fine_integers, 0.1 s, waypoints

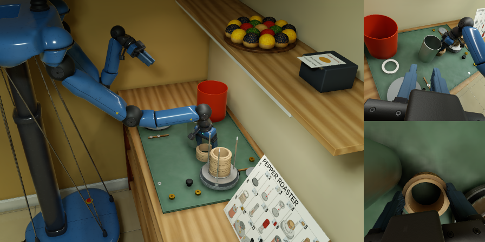R 694 -312 67, 17 13 -98, 59 -81 0, 78. L 502 53 374, 61 -58 -54, -62 -78 13, 28. Base. Camera 157 -1654 1156, 24 80 -55, 96 -28 1
69352,-31241,6739,-29098,-9451,-3123,7837,50170,5302,37422,23325,-7215,11878,2818,0,0,0

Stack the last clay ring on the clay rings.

69390,-31388,8246,-29068,-9506,-2959,7093,50250,5252,37461,23407,-7316,11773,2818,-2,27,4
